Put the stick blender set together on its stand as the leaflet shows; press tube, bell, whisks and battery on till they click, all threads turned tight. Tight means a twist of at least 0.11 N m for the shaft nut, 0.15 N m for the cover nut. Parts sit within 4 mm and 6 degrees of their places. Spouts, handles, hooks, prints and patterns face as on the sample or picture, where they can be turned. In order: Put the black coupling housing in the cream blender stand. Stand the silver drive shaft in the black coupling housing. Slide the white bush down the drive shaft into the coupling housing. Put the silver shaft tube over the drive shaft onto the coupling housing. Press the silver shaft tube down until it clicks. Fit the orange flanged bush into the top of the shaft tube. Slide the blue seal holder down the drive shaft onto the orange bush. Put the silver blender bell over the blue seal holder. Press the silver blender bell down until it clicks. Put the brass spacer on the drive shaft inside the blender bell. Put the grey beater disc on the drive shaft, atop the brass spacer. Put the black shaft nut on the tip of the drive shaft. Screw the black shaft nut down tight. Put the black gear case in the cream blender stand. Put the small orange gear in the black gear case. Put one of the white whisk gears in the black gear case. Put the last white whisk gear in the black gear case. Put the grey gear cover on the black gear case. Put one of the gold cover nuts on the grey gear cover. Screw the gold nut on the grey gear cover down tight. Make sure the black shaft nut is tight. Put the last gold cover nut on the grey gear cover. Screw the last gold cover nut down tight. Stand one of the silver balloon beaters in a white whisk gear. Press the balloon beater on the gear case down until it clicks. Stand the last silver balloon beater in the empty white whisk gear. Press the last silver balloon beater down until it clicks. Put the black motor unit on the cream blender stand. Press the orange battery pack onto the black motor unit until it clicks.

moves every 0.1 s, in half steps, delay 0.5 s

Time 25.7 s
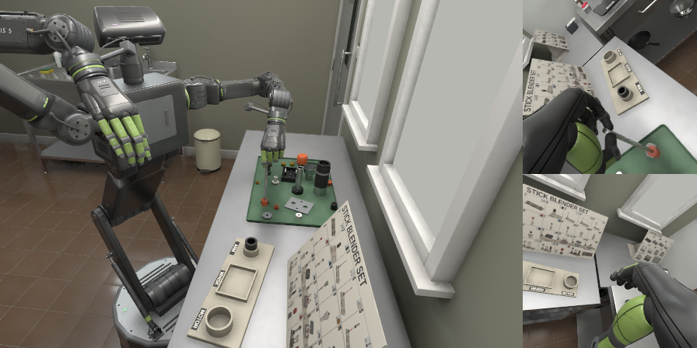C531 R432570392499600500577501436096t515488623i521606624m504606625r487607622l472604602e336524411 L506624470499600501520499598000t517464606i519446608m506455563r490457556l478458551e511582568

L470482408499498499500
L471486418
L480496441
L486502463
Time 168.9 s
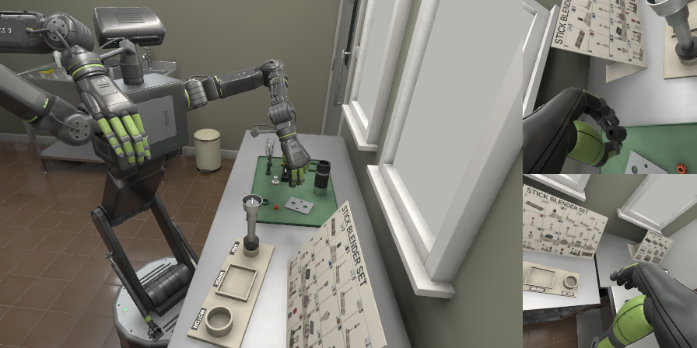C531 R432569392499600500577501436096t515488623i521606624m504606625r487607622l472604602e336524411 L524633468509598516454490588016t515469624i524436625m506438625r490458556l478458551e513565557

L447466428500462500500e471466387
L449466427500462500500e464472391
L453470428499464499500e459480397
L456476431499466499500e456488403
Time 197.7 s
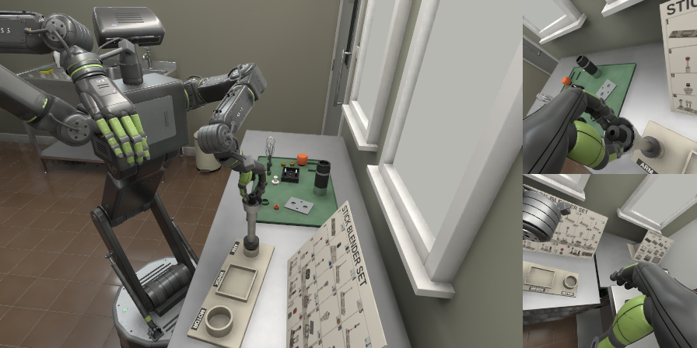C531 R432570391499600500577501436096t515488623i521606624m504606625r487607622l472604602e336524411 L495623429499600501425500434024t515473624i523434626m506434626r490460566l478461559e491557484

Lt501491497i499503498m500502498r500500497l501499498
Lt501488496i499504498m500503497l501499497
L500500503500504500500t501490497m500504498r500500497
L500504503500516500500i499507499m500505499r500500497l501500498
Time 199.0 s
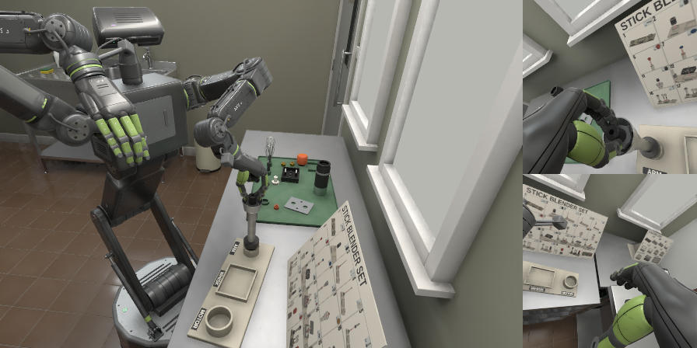C531 R432570392499600500577501436096t515488623i521606624m504606625r487607622l472604602e337524411 L495623429499600501401499488016t516469624i523437625m506440624r491460559l479460554e498554495

L499506504500592500500
L499506504499592501500e529530565
L499506504499584501500m500504499r500498499
L500506506499576501500
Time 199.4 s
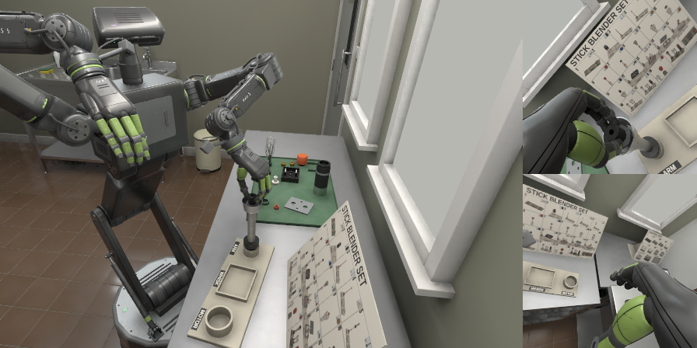C531 R432570392499600500577501436096t515488623i521606624m504606625r487607622l472604602e336524411 L495624429498600501417498556015t516469624i524438625m506440624r490459557l478459552e506554511

L499504504499570501500
L500504503500568500500
L500504503500568500500
L499504504500570500500
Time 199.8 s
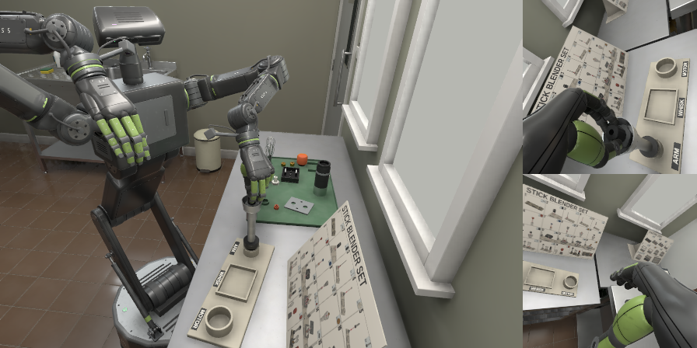C531 R432570392499600500577501436096t515488623i521606624m504606625r487607622l472604602e336524411 L495623429498600501469498595016t515469624i524438625m506440624r490458556l478458551e512559523

L500504503500576500500
L500506503501582501500
L500506503500590503500e490538439
L497504503500594503500
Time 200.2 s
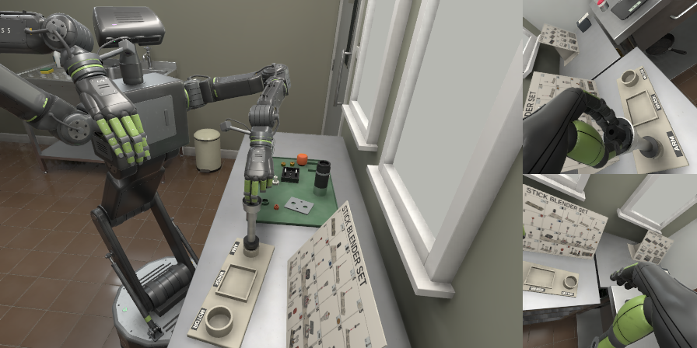C531 R432570392499600500577501436096t515488623i521606624m504606625r487607622l472604602e336524411 L495623429499600501520499598016t515469624i524438625m506439624r490457556l478458551e515567526

L497504503500594500500
L497504503500596500500
L497504503501596501500e450500400
L499504501501590501500
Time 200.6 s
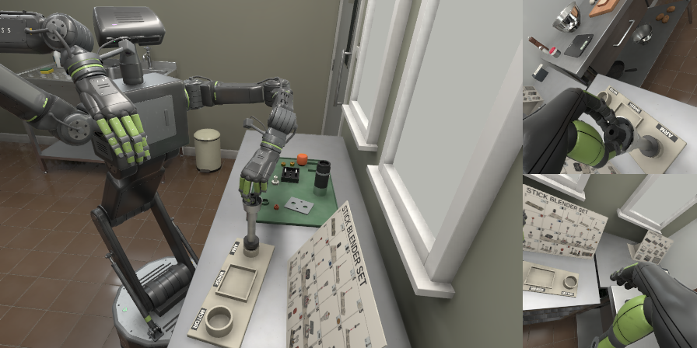C531 R432570392499600500577501436096t515488623i521606624m504606625r487607622l472604602e336524411 L495623429499600501572500569016t515469624i524437625m506439624r490457556l478458551e515577518

L500504503500568500500
L499504504500542500500t500490497i499506498m500503499
L500504506501520499500t500497500i500502500m500501500
Lt500501500i500499500m500499500
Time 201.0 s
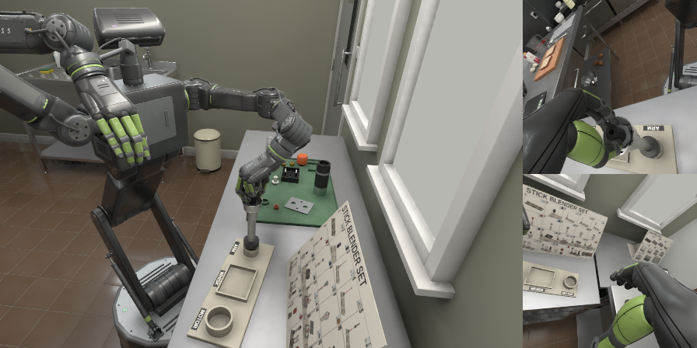C531 R432570392499600500577501436096t515488623i521606624m504606625r487607622l472604602e336525411 L495623429499600501600501506016t515469624i524437625m506439624r490457556l478458551e507579499

Lt500503500i500497500m500496500
Lt500504500i500496500m500496500
Lt500503500m500497500
Lm500497500
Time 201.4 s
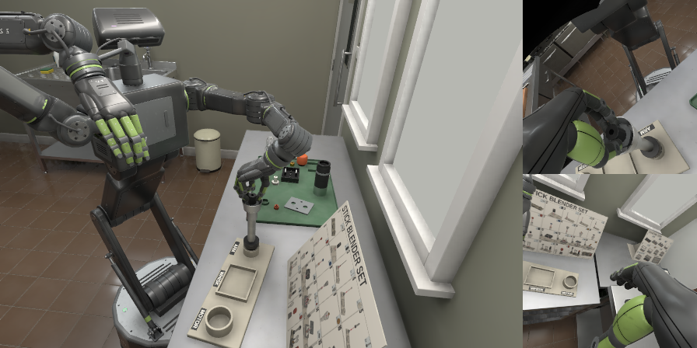C531 R432570391499600500577501436096t515488623i521606624m504606625r487607622l472604602e336525412 L495623429499600501596501471016t515469624i524437625m506439624r490457556l478458551e500579489

Li500499500m500497500r500501502l500501501
L499496504500498500500t500501500i500499500m500497501r500502506l501502505
L499490504500484500500r500501504l500501504
L500488503499464501500i500499500r500503504l500501503
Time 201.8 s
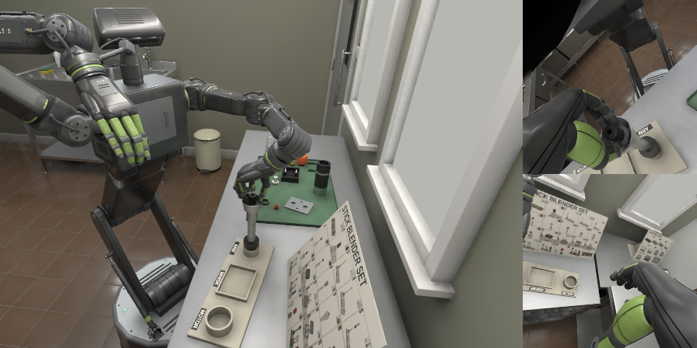C531 R432570391499600500577501436096t515488623i521606624m504606625r487607622l472604602e336525411 L495624429499600501596501471024t515473624i524433625m506435624r490457556l478458551e500579488

L501492504500434500500r500502504l500500502e543498562
L500496506500410500500t500501500e554498588
L500496506499400499500l500500502
L499498504497398500500r500500502e540490599
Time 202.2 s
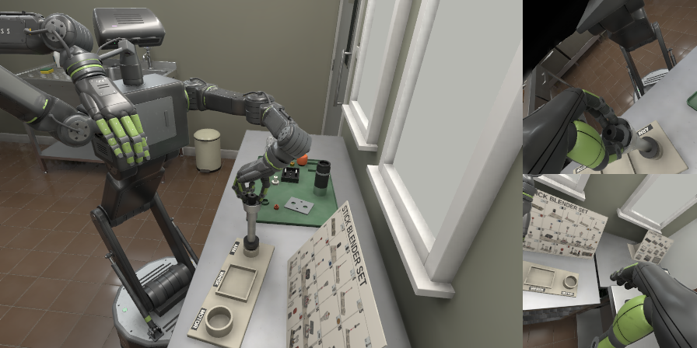C531 R432570391499600500577501436096t515488623i521606624m504606625r487607622l472604602e336525412 L495623429499600502597501476027t515474624i524432625m506432625r490459560l478460555e501579490

L497496503499400501500l500500502
L496498504499402501500r500499501
L497496503499408499500r500499501l501501502e507454561
L499498501500414500500
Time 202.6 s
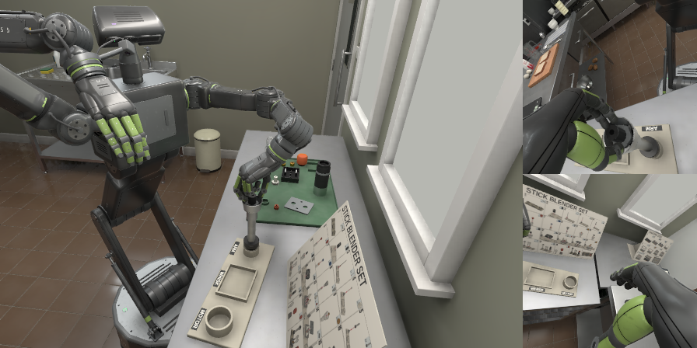C531 R432570392499600500577501436096t515488623i521606624m504606625r487607622l472604602e336524411 L495623429499600502593500536028t515475624i524431625m506432625r490461564l478460557e511579507

L499498501499420501500
L499498501499426501500e486440506
L499498501500426500500
L497498503500426500500
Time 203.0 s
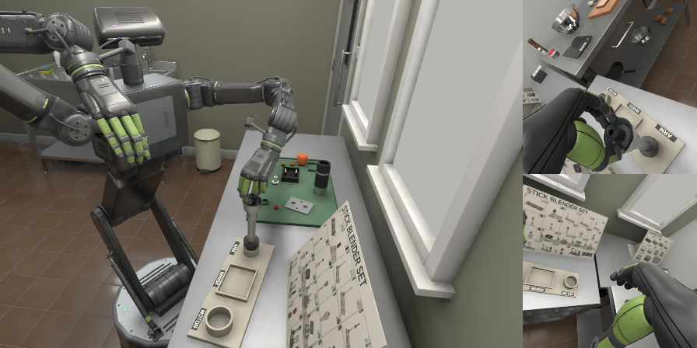C531 R432569392499600500577501436096t515488623i521606624m504606625r487607622l472604602e336524411 L495623429499600502546499589028t515475624i524431625m506432625r490460566l478460559e515572524

L497498503500418500500e489484469
L499498501500410500500
L500498500500404500500
L500498500500400500500e463474421
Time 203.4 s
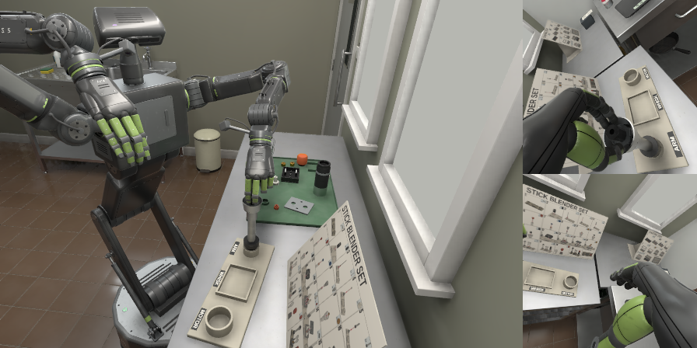C531 R432570392499600500577501436096t515488623i521606624m504606625r487607622l472604602e336524411 L495623429498600501490499600028t515475624i524431625m506432625r490460566l479461560e513559526

L500498500500396500500
L499496501501396499500
L497498503501398499500e453500414
L497500503501398501500e449500421
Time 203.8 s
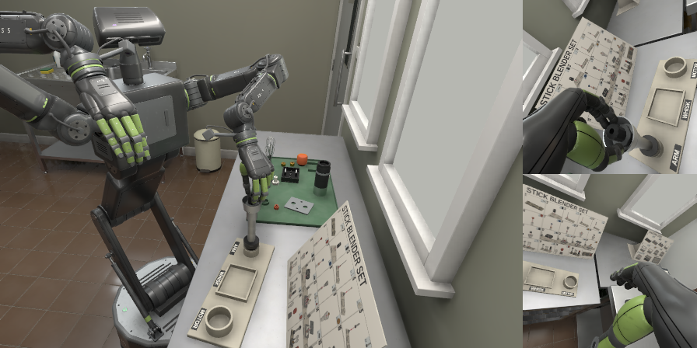C531 R432570392499600500577501436096t515488623i521606624m504606625r487607622l472604602e336524411 L495623429498600501432498573028t515475624i524431625m506432625r490460566l479461560e509555516

L499498501501398501500
L499498501500404500500e456520434
L497498503500430500500t500496499i500502499m500503499r500500499l500500499
L499498504500458500500t500500501i499500500m500501500r499500500l500499500e489522475
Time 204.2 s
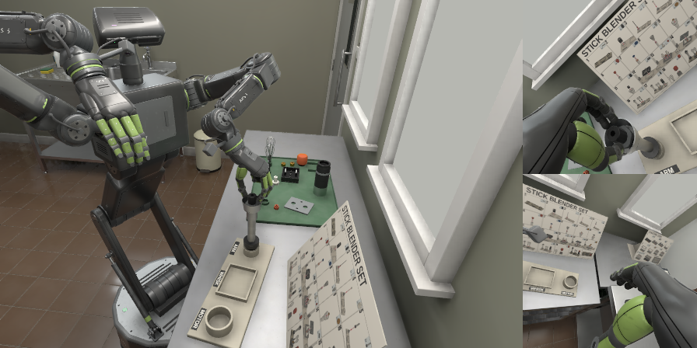C531 R432570391499600500577501436096t515488623i521606624m504606625r487607622l472604602e336524411 L495623429499600500400499505028t515475624i524431625m506432625r490460566l479461560e500552498

L500498506500480500500t500495499i499502500m500503499r500500499l500500499
Lt501490498i499505500m500504499r500500497l500500498
L500498503500500500500t500501500i501499500m500499500r500500501l500500501
Lt500497500i501500500m500501500r500500501l501500500
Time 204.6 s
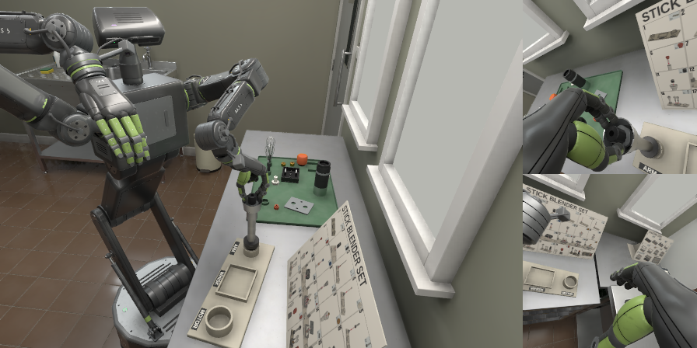C531 R432570391499600500577501436096t515488623i521606624m504606625r487607622l472604602e336524411 L495623429499600501419499441027t515474624i524432625m506432625r490460566l479461559e491555486

Lt501493498i500503499m500504499r500499498l500499498
Lt501487496i499506498m500507498r500500497l501500497
Lt501491498i499504499m500505499r500500497
Lt500494499m500504499r500500497l501499498
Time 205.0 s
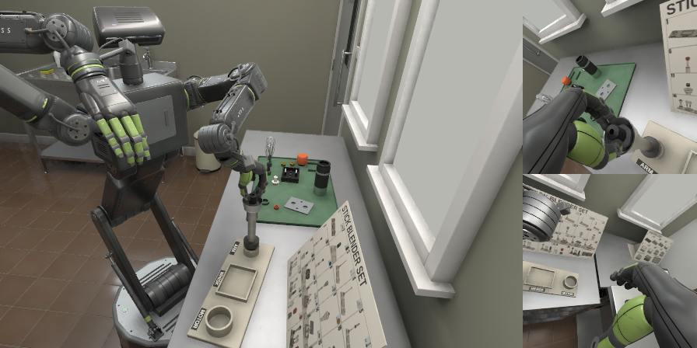C531 R432570392499600500577501436096t515488623i521606624m504606625r487607622l472604602e336524411 L495623429499600501425500434020t515469623i523434625m506435624r490460564l479461558e491557485

Lt500493499l500500498
Lt500489497i500505499m500505498r500500497l500500498
L500500503500502500500m500506498r500500497l500500498
L500504503500514500500t501487496i499506499m500507498l500499498
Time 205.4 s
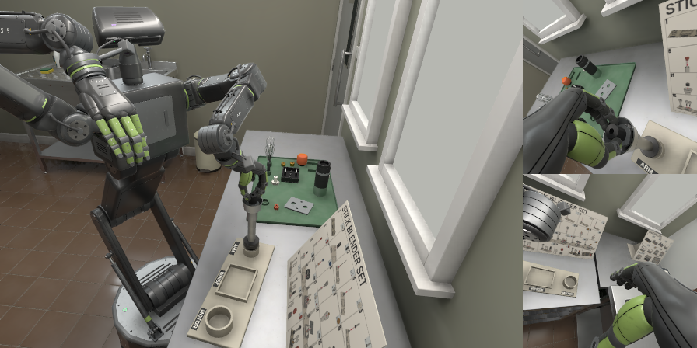C531 R432570391499600500577501436096t515488623i521606624m504606625r487607622l472604602e336524411 L495623429499600501425500434017t516468623i523435624m506436624r490460563l479461556e491557484

L500508503500532500500r500499498l500499498
L499508504499560501500i499506499r500499498l500499498
L500508506499584501500t500488496
L501506504500594500500
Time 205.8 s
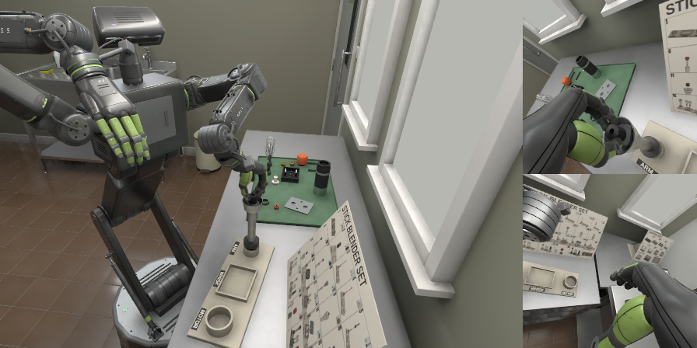C531 R432570392499600500577501436096t515488623i521606624m504606625r487607622l472604602e336524411 L495623429499600501424500435017t515468624i524435625m506436625r490460559l479460554e491557484

L500506503500596500500t498488496i499507498m500504499r499499499e538488564
L497506503500596503500
L497506503501596501500e541502575
L499506504500596500500
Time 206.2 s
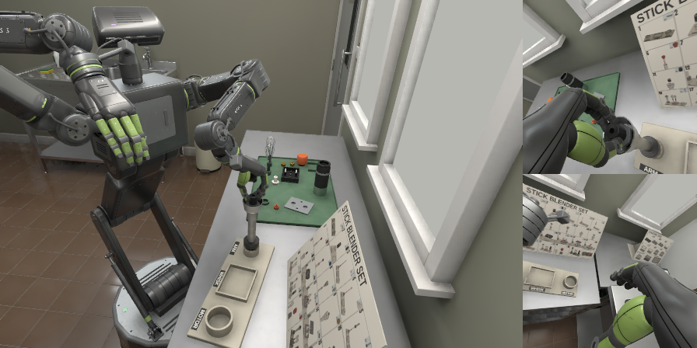C531 R432570392499600500577501436096t515488623i521606624m504606625r487607622l472604602e336524411 L495624429499600500405499470015t517467623i523435625m506439624r490459557l478459551e496554491

L497506506499596501500e538518578
L497506506500594503500
L499506504501590501500
L499506504499584501500
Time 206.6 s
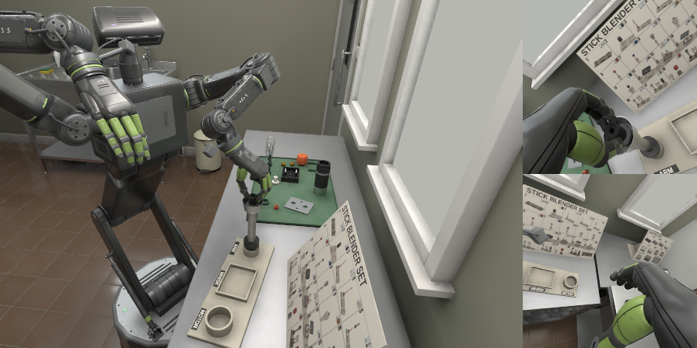C531 R432570392499600500577501436096t515488623i521606624m504606625r487607622l472604602e336524411 L495624429499600501408498540015t517468623i523436625m506439624r490458556l478459551e504553506

L499506504499576501500
L499506504500570500500
L500504503500568500500t498487496r500499499l500499500
L500504503499568501500
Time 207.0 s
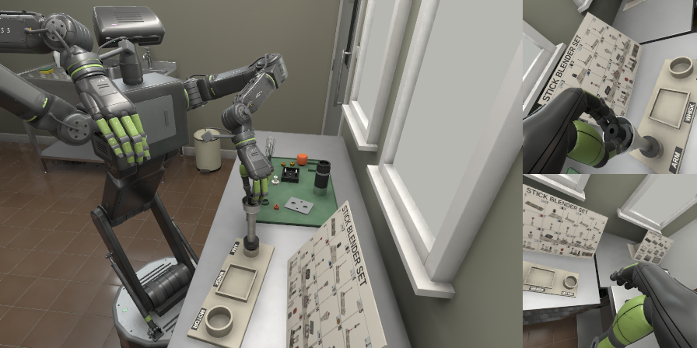C531 R432570392499600500577501436096t515488623i521606624m504606625r487607622l472604602e336524411 L495623429498600501455498589015t516468623i523436625m506439624r490458556l478459551e511557521

L500506503500572503500
L499506501501576501500e503546472
L497506503500582500500
L497504503500590500500
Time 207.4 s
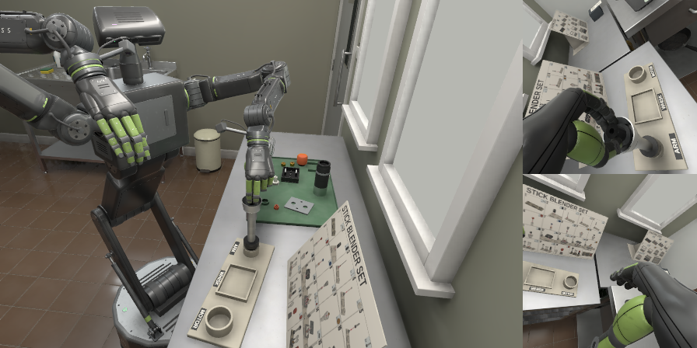C531 R432570392499600500577501436096t515488623i521606624m504606625r487607622l472604602e336524411 L495623429499600501507499600015t516468623i523436625m506439624r490458556l478458551e514564526

L497504503501594501500
L499506501501596501500e471520410
L499506501500596500500
L497504503500594500500
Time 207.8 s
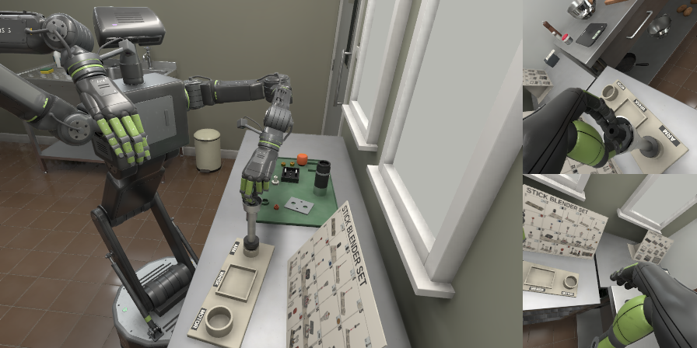C531 R432570392499600500577501436096t515488623i521606624m504606625r487607622l472604602e336524411 L495623429499600501559500581015t515468623i523436625m506438624r490457556l478458551e515574521

L497504503501590501500
L499504504503568500500
L499504504501542499500t499491498i500504499m500503499
L500504506500520500500t500498500i500501500m500501500
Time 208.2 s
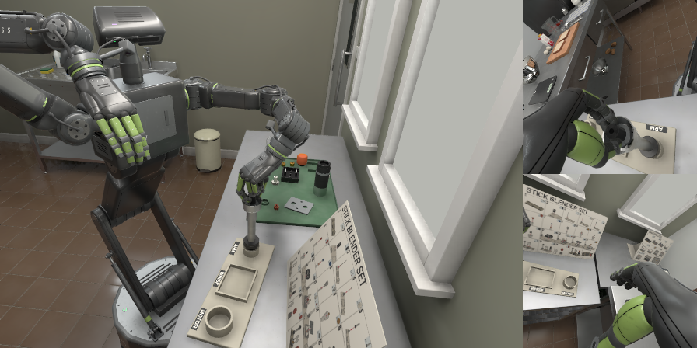C531 R432569392499600500577501436096t515488623i521606624m504606625r487607622l472604602e336523411 L495623429499600500597501523015t515468623i523436625m506438624r490457556l478458551e510579504

L500504506t500501500i500499500m500499500
Lt500503500i500496500m500496500
hold
hold
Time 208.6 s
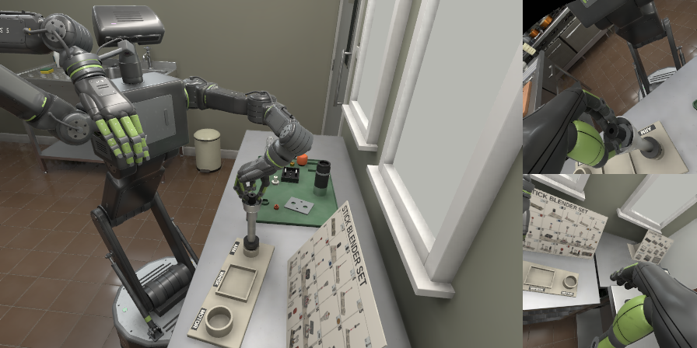C531 R432570391499600500577501436096t515488623i521606624m504606625r487607622l472604602e336524411 L495623428499600501596502474016t515468623i523436625m506438624r490457556l478458551e501579489

Li500501500
Lt500502500i500501500m500498500r500502503l500500502
L499496504499496499500t500503500i500500501m500498500r500502506l501502504
L500492503500484500500i500499500m500498500l501502504e507492513
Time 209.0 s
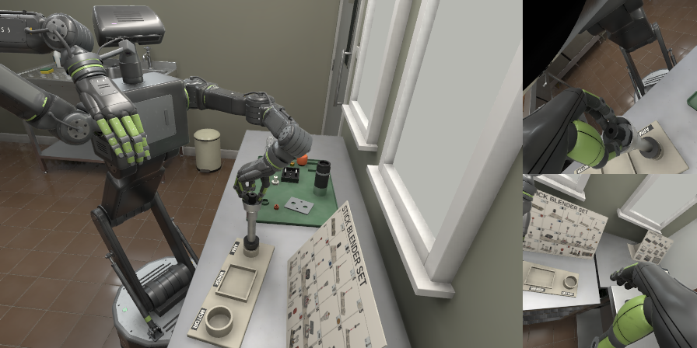C531 R432570392499600500577501436096t515488623i521606624m504606625r487607622l472604602e336523411 L495624429498600501596502471022t514471624i524433625m506435624r490457556l478458551e500580488

L500488503500464500500i500499500m500498501r500501503l500501503
L500490506500434500500t501501501r500501503l500501504
L500494506500412500500r500501503l501502503e553500586
L500498506500400500500r500500502l501501503
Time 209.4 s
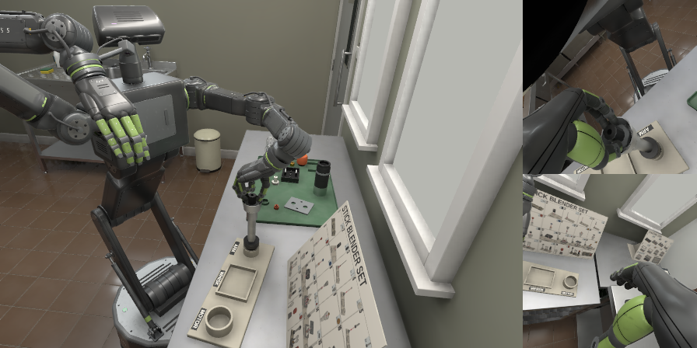C531 R432570391499600500577501436096t515488623i521606624m504606625r487607622l472604602e336524411 L495624429499600501596501472025t514472624i524433625m506433624r490459559l478458553e501580489

L499498504499398499500r500500502e540490599
L499498501497398500500t500501500
L499496501497400500500r500499502l500500501e517466579
L497498503499408501500
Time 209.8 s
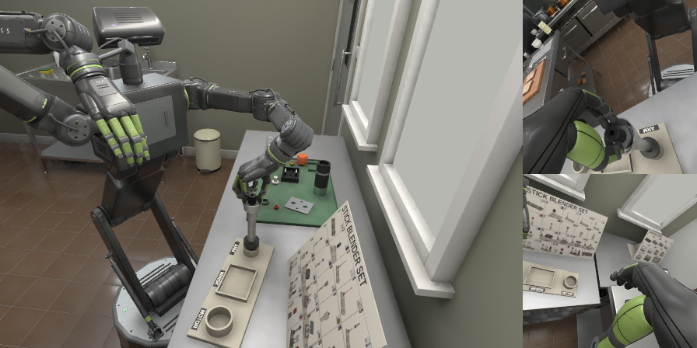C531 R432569392499600500577501436096t515488623i521606624m504606625r487607622l472604602e336524411 L495623429499600502599501517028t515475624i524432625m506431625r490460563l478461558e509579502

L497498503499414501500e497444540
L499496501500420500500
L499496501500426500500
L497498500499428501500
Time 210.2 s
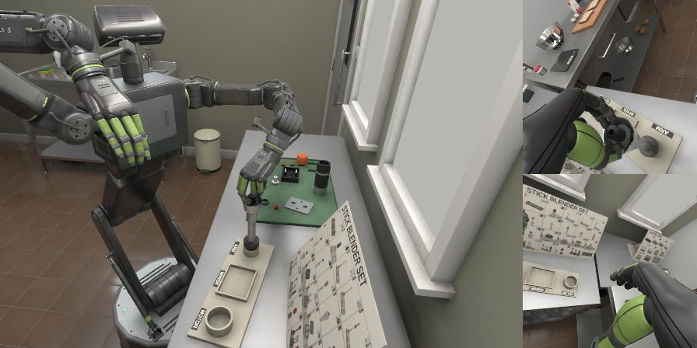C531 R432570392499600500577501436096t515488623i521606624m504606625r487607622l472604602e336524411 L495623429499600501560499580029t515475625i524432625m506431625r490460565l479461559e515574521

L499500501500426500500
L497500503500418500500e486478466
L499498501500410500500
L500496500500404500500
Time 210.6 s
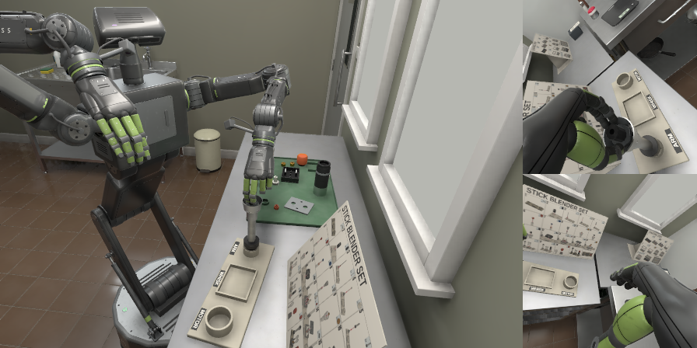C531 R432569392499600500577501436096t515488623i521606624m504606625r487607622l472604602e336524411 L495623429498600501504499600029t515476625i524432625m506431625r490460566l478461560e513562526

L500496500500398500500e464474422
L499496501500396500500
L499498501501398499500
L499500501503398500500e453502414
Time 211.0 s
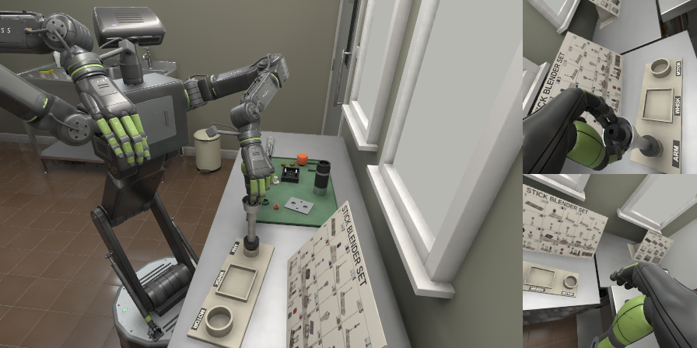C531 R432570392499600500577501436096t515488623i521606624m504606625r487607622l472604602e336524411 L495623429498600501446498584029t515476625i524432625m506431625r490460566l479461560e510555520

L497500503501398501500
L497498503500398500500e449508427
L497498503500404500500t500498499
L499496501501430499500t500493499i500502500m500502500r500500499l500500499
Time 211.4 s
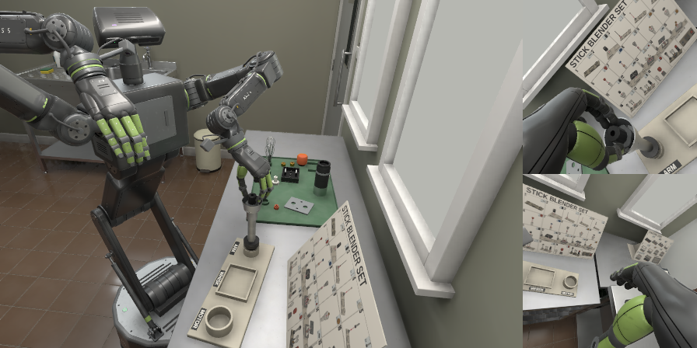C531 R432570391499600500577501436096t515488623i521606624m504606625r487607622l472604602e336524411 L495623429499600500403499524029t515476625i524432625m506431625r490460566l479461560e502552503

L499500504501456501500t500499500i500499500m500499500l501500500e494534475
L500500506500480500500t500495499i500502499m500502499l500500499
Lt500501500i500499500m500501500l501500500
L500498503t500495499i500503500m500503500l500500499
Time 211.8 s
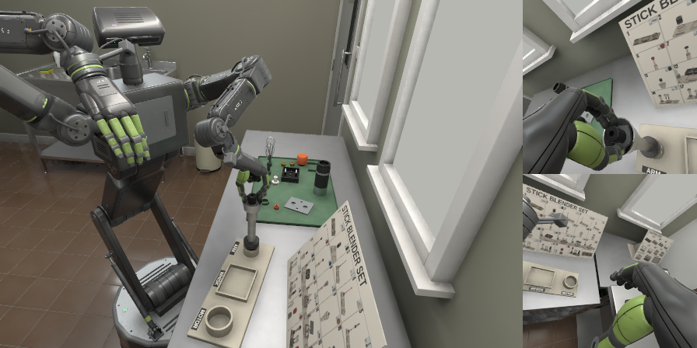C531 R432570391499600500577501436096t515488623i521606624m504606625r487607622l472604602e336524411 L495623429499600500413499451029t515475624i524432625m506431625r490460566l479461560e492554488

Lt501490498i499505500m500505499r500500497l500500497
Lt501486497i499507499m500506498l501500497
Lt500505501i500499500m500499500r500500501l500500501
Lt500501500i500501500m500501500
